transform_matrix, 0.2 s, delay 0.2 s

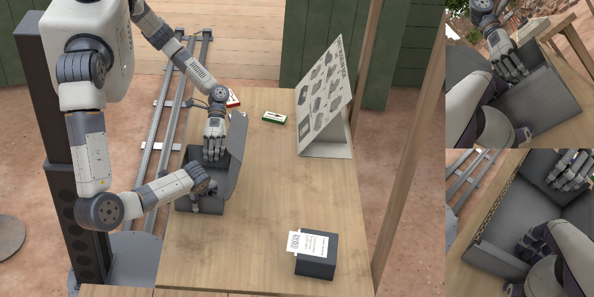R 331 -121 822, -2 -11 -99, 14 98 -11, 43, tips 15 19 124, 21 80 127, 4 75 125, -12 75 122, -28 77 109. L 347 91 836, -2 -45 -89, 3 89 -46, 19, tips 16 -31 123, 21 -64 126, 4 -66 125, -13 -68 121, -28 -70 109. Base. Camera 484 -1335 2134, -5 75 -66, 100 6 0
right matrix: -0.990 0.138 -0.018 0.331 0.139 0.984 -0.111 -0.121 0.003 -0.113 -0.994 0.822; gripper: 0.043; thumb: 0.015 0.019 0.124; index: 0.021 0.080 0.127; middle: 0.004 0.075 0.125; ring: -0.012 0.075 0.122; little: -0.028 0.077 0.109
left matrix: -1.000 0.026 -0.018 0.347 0.031 0.890 -0.455 0.091 0.005 -0.455 -0.890 0.836; gripper: 0.019; thumb: 0.016 -0.031 0.123; index: 0.021 -0.064 0.126; middle: 0.004 -0.066 0.125; ring: -0.013 -0.068 0.121; little: -0.028 -0.070 0.109
base: 0.000 0.000 0.000

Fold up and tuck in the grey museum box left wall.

right matrix: -0.990 0.138 -0.020 0.330 0.139 0.983 -0.119 -0.123 0.003 -0.121 -0.993 0.820; gripper: 0.040; index: 0.021 0.073 0.125; little: -0.027 0.077 0.109
left matrix: -1.000 0.026 -0.018 0.348 0.031 0.889 -0.457 0.091 0.004 -0.458 -0.889 0.836; gripper: 0.000; thumb: 0.018 -0.055 0.114; index: 0.020 -0.046 0.120; middle: 0.004 -0.057 0.122; ring: -0.013 -0.066 0.121; little: -0.028 -0.068 0.109
